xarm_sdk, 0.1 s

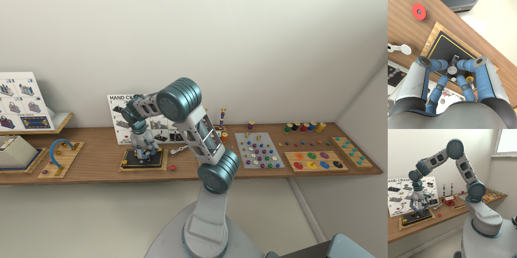R 526 -50 83, 0 0 -100, 79 62 0, 36, tips 0 -28 157, 28 0 157, 0 28 157, -28 0 157. Base. Head -43 45. Camera 0 108 742, 52 -48 -71, -68 -73 0
arm.set_servo_cartesian([525.6, -49.9, 83.2, 179.9, -0.1, 128.2])
arm.set_gripper_position(191)
arm.move_thumb(0.0, -27.5, 157.5)
arm.move_index(27.6, 0.0, 157.0)
arm.move_middle(0.0, 27.6, 157.4)
arm.move_ring(-27.7, 0.0, 157.2)
base.move(0.0, 0.0, 0.0)
head.move(-43.1, 45.0)

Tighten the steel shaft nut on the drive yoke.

arm.set_servo_cartesian([525.4, -50.1, 83.0, 179.9, -0.1, 155.7])
arm.set_gripper_position(192)
arm.move_thumb(0.0, -27.4, 157.5)
arm.move_index(27.8, 0.0, 157.0)
arm.move_middle(0.0, 27.5, 157.4)
arm.move_ring(-28.0, 0.0, 156.9)
